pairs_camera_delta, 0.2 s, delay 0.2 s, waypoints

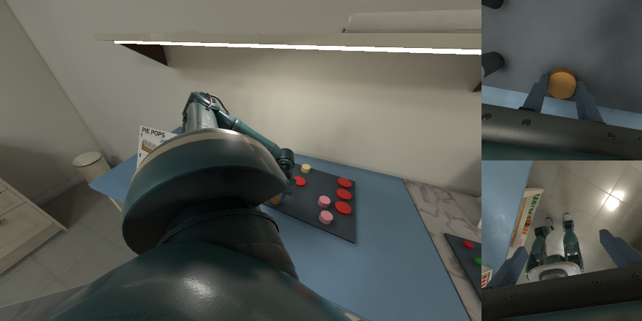R 321 217 -3, 0 78 63, 25 61 -75, 110. L 147 153 668, 1 74 67, 87 33 -38, 41. Base. Head 75 39. Camera 571, 0 -78 -62

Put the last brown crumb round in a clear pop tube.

R: position x=+0 y=+0 z=+0 | L: position x=+0 y=+0 z=+0 rotation rx=+0.0 ry=-0.3 rz=-0.4 grip=-4 | base forward=+0 left=+0 turn_left=+0.0 | head pan=-0.2 tilt=+0.0
